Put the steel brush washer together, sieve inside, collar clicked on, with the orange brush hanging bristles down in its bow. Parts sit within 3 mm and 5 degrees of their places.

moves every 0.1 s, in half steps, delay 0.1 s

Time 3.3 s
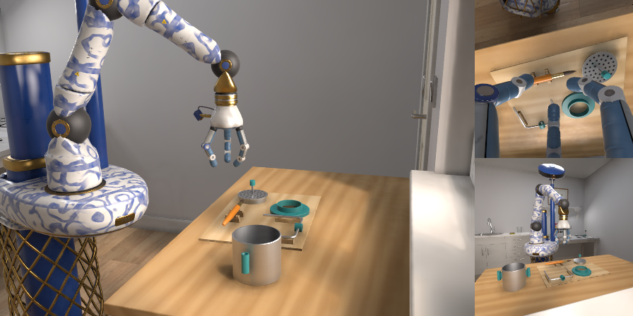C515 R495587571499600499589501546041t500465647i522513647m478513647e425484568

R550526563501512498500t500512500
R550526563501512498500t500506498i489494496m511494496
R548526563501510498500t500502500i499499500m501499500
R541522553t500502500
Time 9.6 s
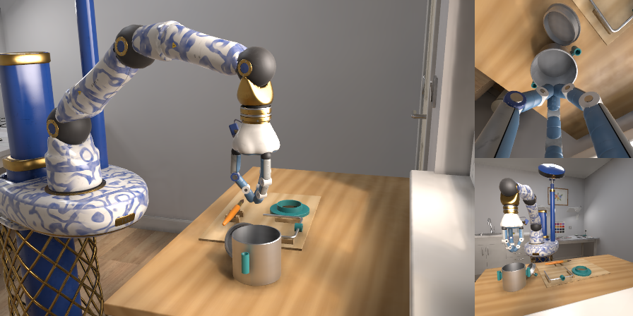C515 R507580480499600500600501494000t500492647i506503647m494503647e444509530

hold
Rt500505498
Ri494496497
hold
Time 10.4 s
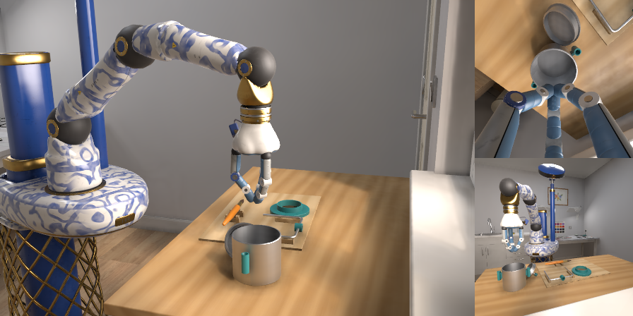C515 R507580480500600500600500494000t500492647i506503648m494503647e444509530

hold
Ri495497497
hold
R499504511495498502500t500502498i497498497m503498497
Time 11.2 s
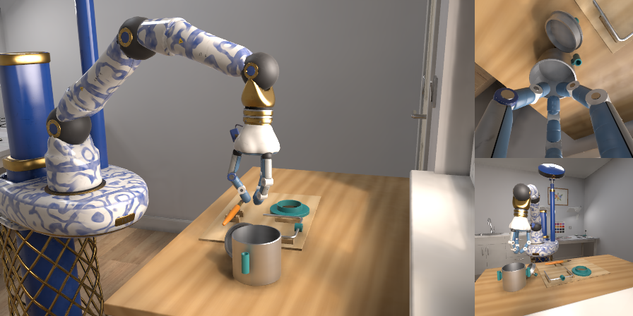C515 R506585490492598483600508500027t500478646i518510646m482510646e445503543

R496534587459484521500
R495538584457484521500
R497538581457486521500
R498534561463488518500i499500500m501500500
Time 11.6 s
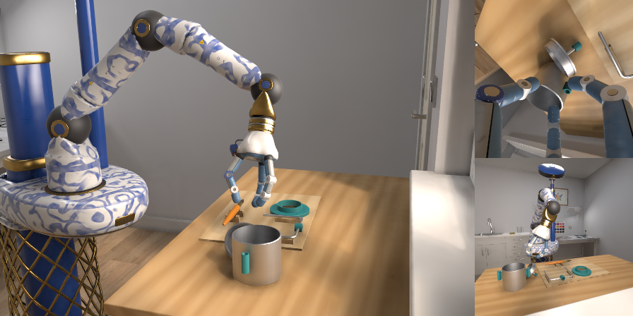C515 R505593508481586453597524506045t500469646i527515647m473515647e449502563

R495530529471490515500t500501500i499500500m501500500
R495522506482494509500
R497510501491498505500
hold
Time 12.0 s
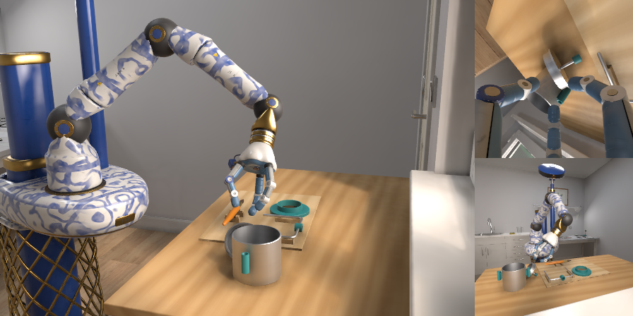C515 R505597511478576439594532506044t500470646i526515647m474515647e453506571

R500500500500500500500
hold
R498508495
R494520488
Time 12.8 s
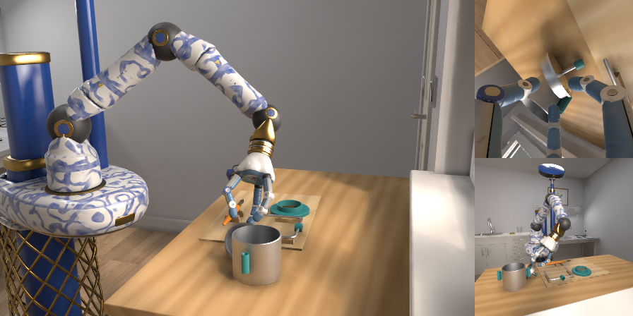C515 R503604507478576439594532506044t500470646i526515647m474515647e455509569

R494514488
hold
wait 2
Rt500508500i495497501m506497500
hold
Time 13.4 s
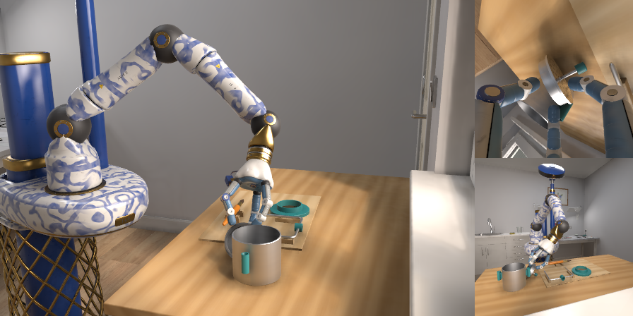C515 R502606506478576439594532506044t500470646i526515647m474515647e456509569

Rt500507500m506496500
Rt500503500i495497501m504497500
Ri495497501m503498500
Ri494497500
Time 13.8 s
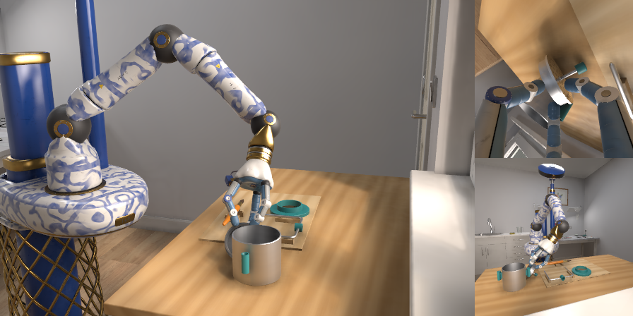C515 R502605506478576439594532506029t500478646i520512648m480511647e456509569

Rt500502501i493496499
Ri492495498
Rt500503500i492495497
Rm502500499
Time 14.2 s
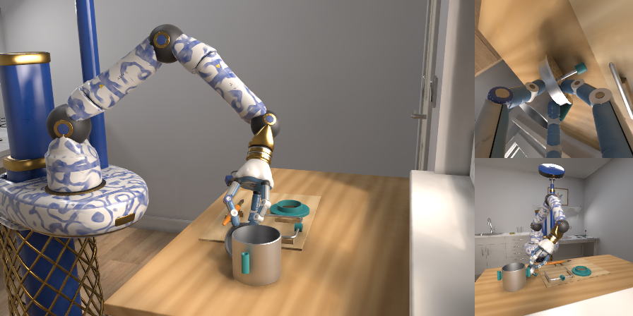C515 R502605506478576439594532506025t500479648i516509649m481510647e456509569

Rt500503498m503500499
Rt500503497m504500498
R500496500502500501500
R494482504508502497500t500502497m504501499
R487470505517504492500
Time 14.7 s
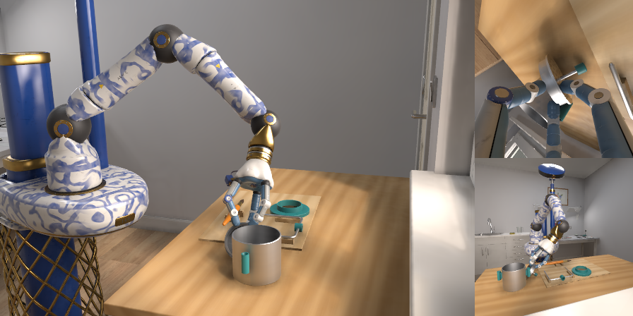C515 R502605506478577441594532507024t500480646i516509649m482510646e455507568

R478472496532508489500
R471480482543514483500
R468488474551516477500
R465492472551514476500
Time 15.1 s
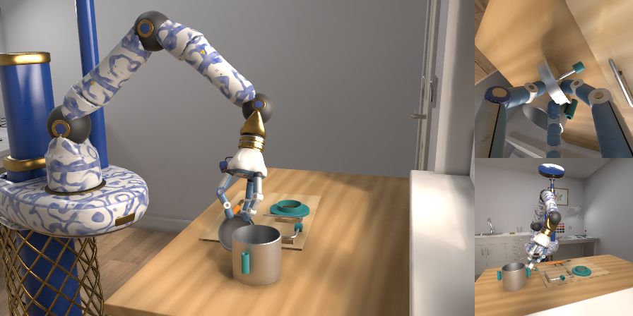C515 R497600505484592464598520506024t500480644i516509649m482510646e444498555

R461496470552514474500
R462500469551514471500
R461506466551514471500
R461510466549514470500
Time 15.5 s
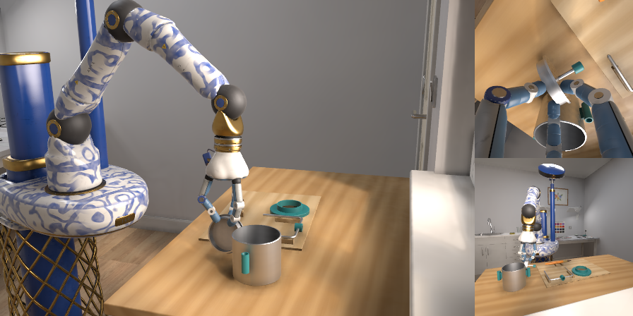C515 R490600499501600501600499499024t500480644i516509649m482510646e431495537

R460512468549516468500
R460512468549516468500
R459516470548514465500
R461520470546514464500
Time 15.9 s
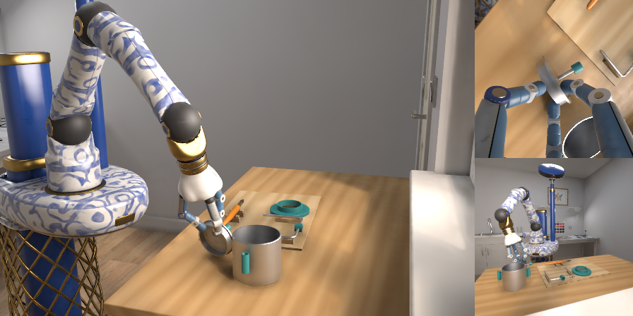C515 R482603493525591533596479484024t500480644i516509649m482510646e419500519

R462524473545514462500
R463528476543514461500
R466532479543516461500e444578422
R470532484540514462500
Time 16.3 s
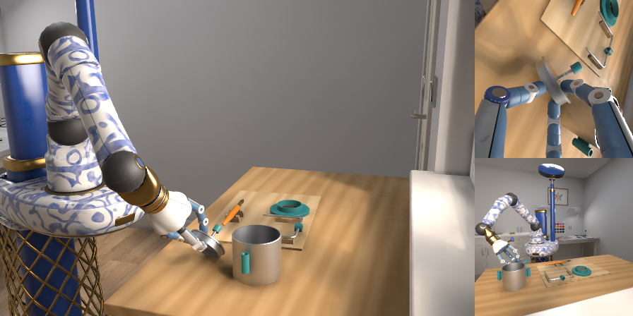C515 R474608488552565555585461465023t500480644i516509649m482510646e406514501

R477528489531512468500
R484520492522510477500
R493510497513504486500
R498504499
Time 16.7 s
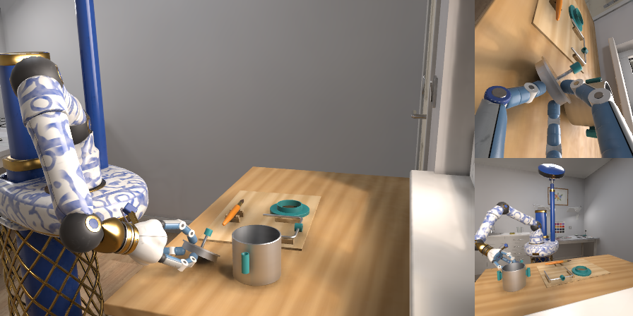C515 R470612486568541561573454450023t500480644i516509649m482510646e399526493

hold
hold
R498504499t500499502i495497498m500500501
R498508499t500500501i498499499m500500501
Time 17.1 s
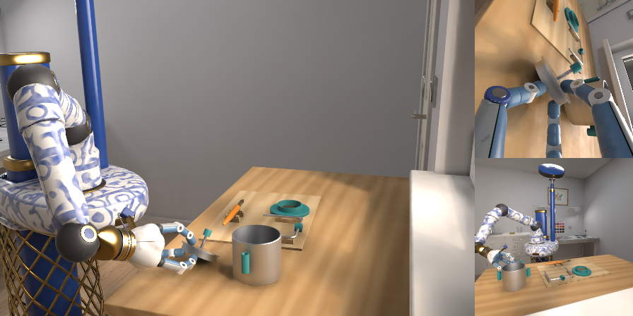C515 R470613486568539562573453450023t500480644i516509649m482510646e399527493

R497508496t500500499i501500500m500501500
R497508496t500499499i501501500m500501499
R496506498t500498499i502501500m499502499
R495502497t500497500i502501500m498502500
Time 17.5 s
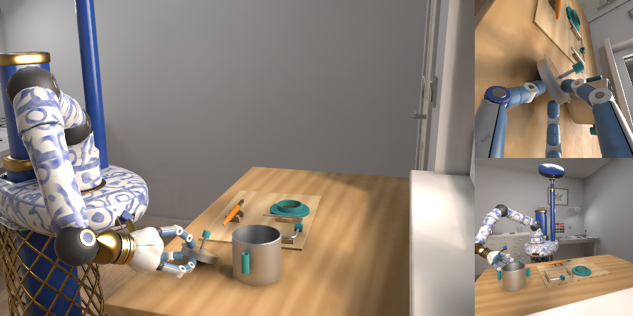C515 R470615485568539562573453450026t500479644i518510649m481510647e399528492

R495500496t500494500i505503499m495504500
R495500496t500487501i513507498m490506500
R495500496t500486502i512507498
R494498495t500491502m493504500
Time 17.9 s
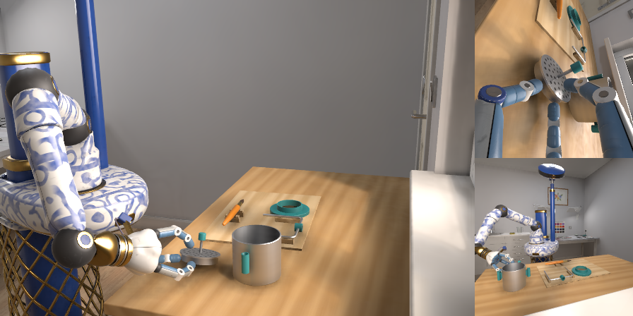C515 R469615485568539562573453450043t500469645i525514648m474515647e398529492

R492498494t500497501i504502499
R491498491t500501500i501501500
R487498490
R485498489t500501500
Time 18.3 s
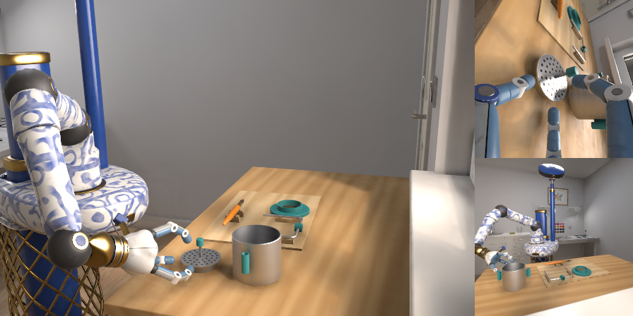C515 R467614483568539562573453450055t500464646i531518647m470517647e397529491

R486494487
R488494488
R493496492
R496498498
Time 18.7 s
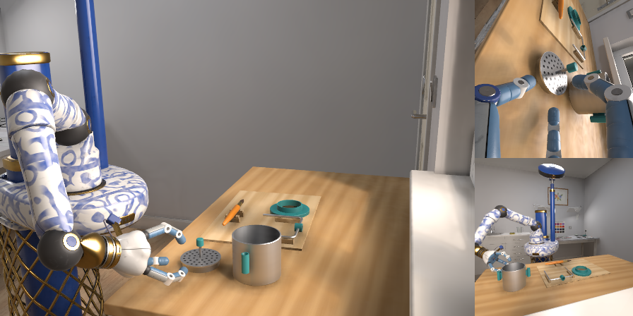C515 R464614480568539562573453450055t500464646i531518647m469517647e396530491

hold
hold
R502476501498500504500t500502500i497498500m502499500
R505450503492500507500t500508500i492495500m507496500
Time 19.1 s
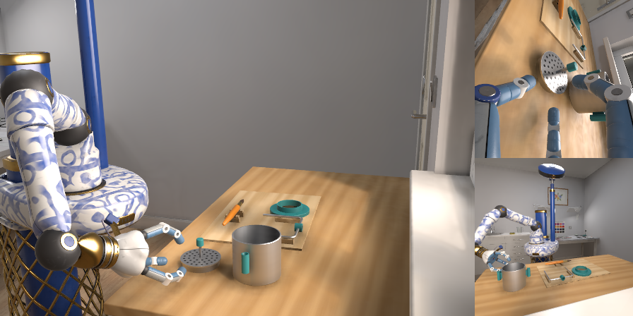C515 R464613480568540562573454450055t500464646i531518647m469517647e396527492

R511444510474498521500t500512500i489494500m510494500
R518452518459494536500t500503500i498499499m502499500
R526460525451492543500t500505498i492496497m508496497
R529470527448492548500t500502500i497498500m502499500
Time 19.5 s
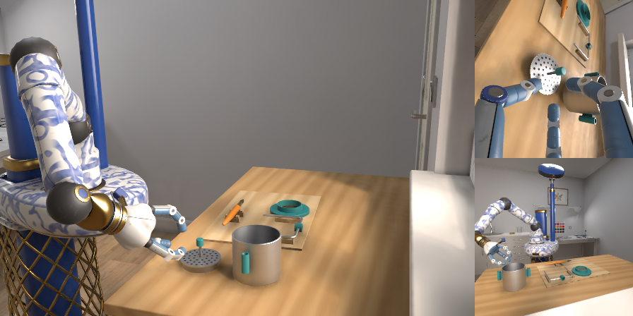C515 R466602483556565551582459461038t500473646i523514646m476514647e404505507

R531476528448490548500t500504499i495497499m505497499
R531480528448488548500t500508497i490494496m510494496
R532482526450490549500t500516494i482489490m519489490
R530484525455490547500t500498501i501501501m499501501
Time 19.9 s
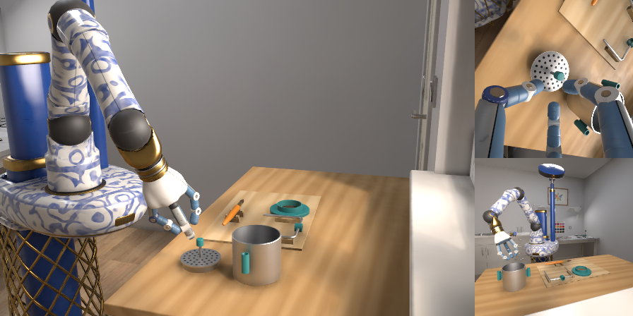C515 R472598488525594523596480480022t500479644i515509644m484509644e417492528

R527486522464492538500t500500501i498499501m501499501
R521488517475496526500t500491504i512507506m489506506
R511492510487498514500i507504503
Rt500497502
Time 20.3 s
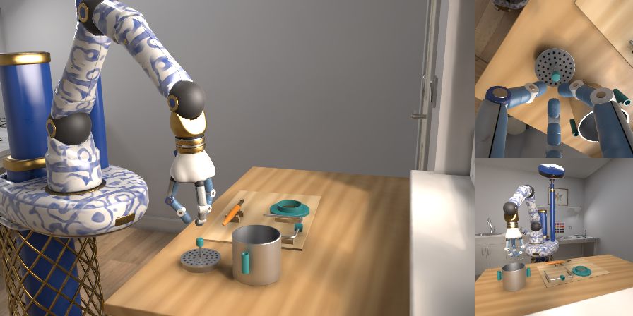C515 R477595492501600501599499487021t500479645i515509645m485509645e425491538

hold
hold
R501516503
R503534504
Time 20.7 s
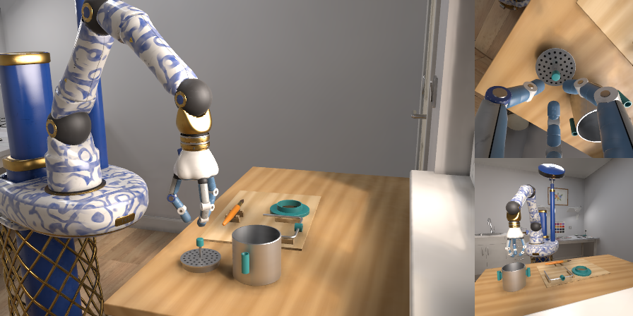C515 R477596492500600500599500487028t500477647i519511646m481511646e426491538

R503542504500498500500
R503544504
R502538501
R500528500
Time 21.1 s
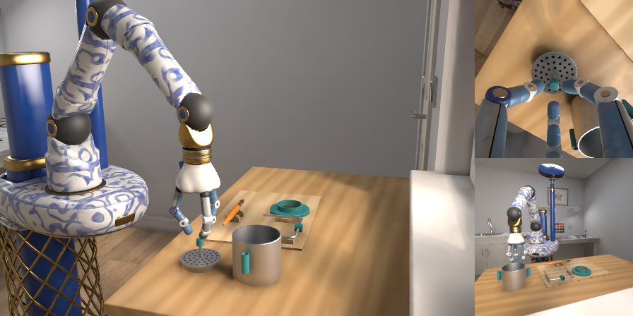C515 R478605493500600500599500488028t500477647i519511646m481511646e429494535

R500514500500500500500
R499504502
hold
hold
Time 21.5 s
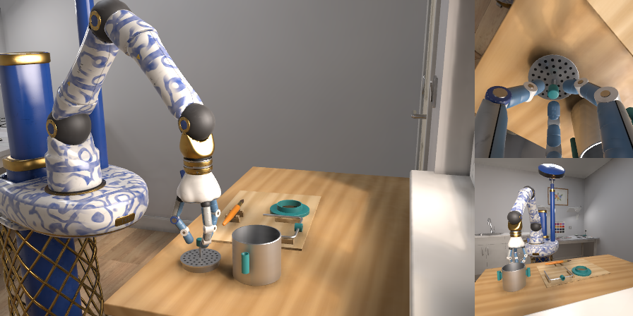C515 R478608493500600500599500488028t500477647i519511646m481511646e430495535

Rt500503500i498499500m502499500
Rt500505500i496498500m503498500
Rt500505500
Rt500505500i496498500m504498500
Rt500505500i496498500m504498500
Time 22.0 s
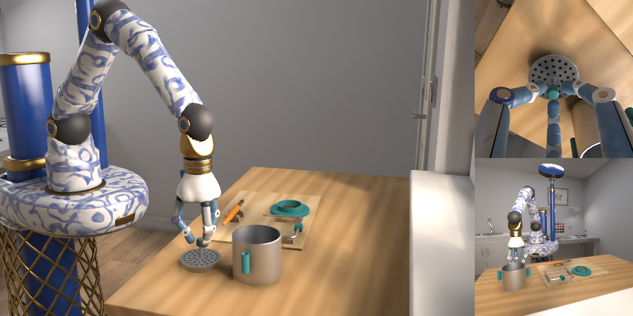C515 R478608493500600500599500488021t500482647i516509646m483509646e430495535

Rt500505500i496498500
Rt500505500i496498500m504498500
Rt500505500i496497500m504498500
Rt500501500i499499500m501500500
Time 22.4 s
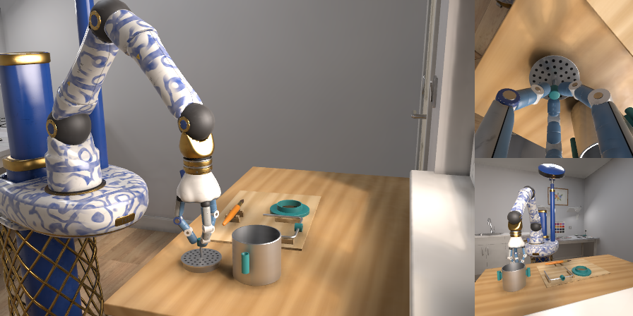C515 R478608493500600500599500488012t500487647i512508647m487508647e430495535

Rt500505497i495496497m505497497
Rt500509494i489494493m510494493
Rt500512494i487492492m513492492
Rt500511494
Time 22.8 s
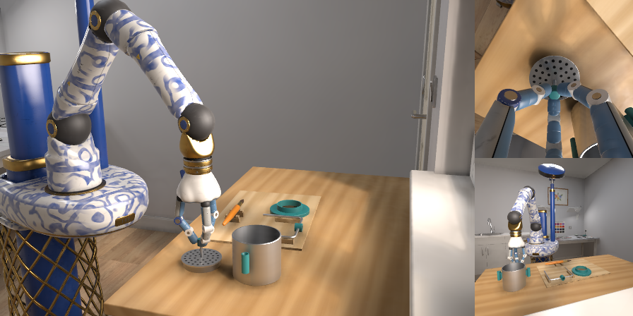C515 R478608493500600500599500488010t500488646i511507646m488507646e430495535

Rt500510495
hold
hold
R500480500
R500456500
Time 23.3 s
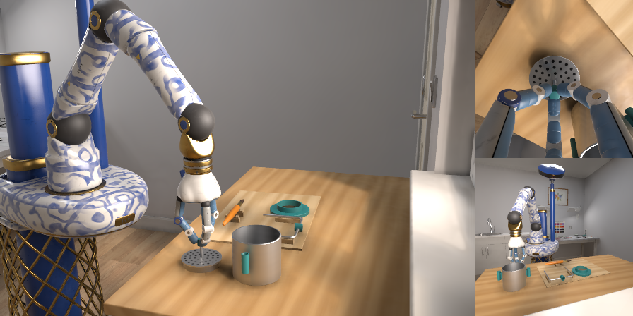C515 R478606492500600500599500488010t500488646i511507646m488507646e429494535

R500434500
R501420498
R504412497
R512416494502502501500
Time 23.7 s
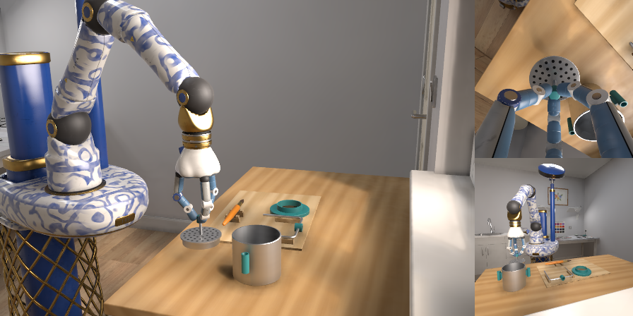C515 R478590492500600500599500488010t500488646i511507646m488507646e424489540

R535434486502508501500
R559456475502512501500
R570482469500514500500
R575498469500516500500
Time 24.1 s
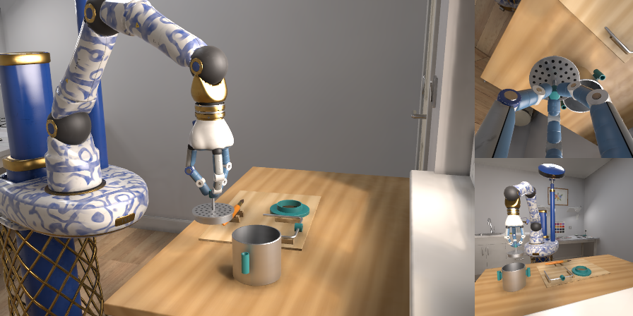C515 R489579488500600501598501480010t500488646i511507646m488507646e429493537

R575506467500516500500
R573508468500514500500
R559506475501512498500
R542504482499510497500
